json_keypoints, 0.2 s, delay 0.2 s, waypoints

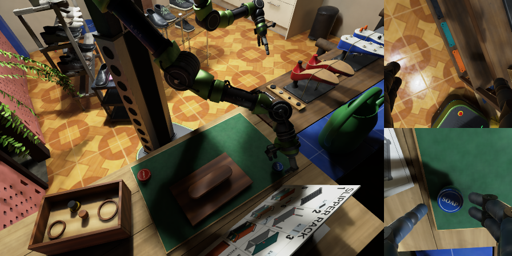R 698 -156 53, 5 -4 -100, -83 55 -7, 57, tips 0 -38 145, 12 36 147, -12 36 147. L 402 591 88, 31 2 -95, 52 -84 15, 126, tips 0 75 145, 12 -74 147, -12 -74 147. Base. Camera 651 -657 780, -37 53 -76, 87 49 -8
{"right": {"points": [691.8, -151.9, 172.6, 730.6, -177.4, 55.4, 666.1, -135.1, 50.3], "thumb": [0.0, -38.0, 145.4], "index": [11.5, 36.4, 146.7], "middle": [-11.5, 36.4, 146.8]}, "left": {"points": [365.0, 587.7, 202.0, 440.0, 529.2, 98.6, 364.3, 652.3, 77.2], "thumb": [0.0, 75.2, 145.4], "index": [11.5, -74.1, 146.5], "middle": [-11.5, -74.1, 146.5]}, "base": [0.0, 0.0, 0.000]}

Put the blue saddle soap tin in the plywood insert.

{"right": {"points": [691.7, -152.8, 155.4, 732.0, -178.3, 38.3, 665.5, -135.5, 33.0], "thumb": [0.0, -38.1, 145.6], "index": [11.5, 37.1, 146.7], "middle": [-11.5, 37.0, 146.8]}, "left": {"points": [364.5, 587.3, 202.4, 439.5, 528.8, 99.1, 364.0, 652.0, 77.7]}, "base": [-0.2, -0.1, 0.000]}
